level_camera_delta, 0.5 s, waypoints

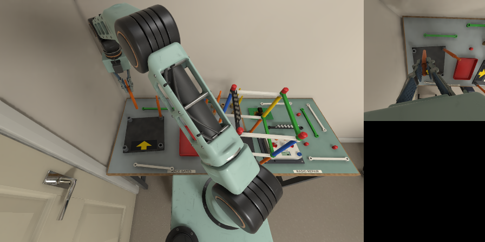R -267 528 535, 0 100 0, 96 0 29, 14. Base. Head 0 57. Camera 808, 0 84 54, 100 0 0

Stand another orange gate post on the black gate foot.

R434555479501489501493 B500500500 E500499
